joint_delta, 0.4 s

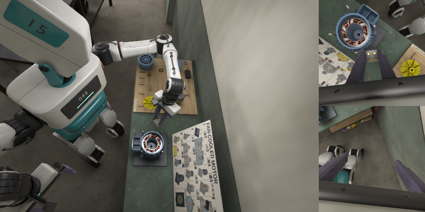R joints -4 122 36 116 -47 99 -139, 309 -315 357, 0 0 -100, 0 -100 0, 128. L joints 98 45 -83 100 109 -91 -48, 442 148 225, -7 -25 -97, -96 27 0, 30. Torso joints 376. Base. Camera 556 -174 1019, -17 44 -88, 85 51 9

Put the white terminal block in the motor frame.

R500501501500501500500500 L496307530441530440300495
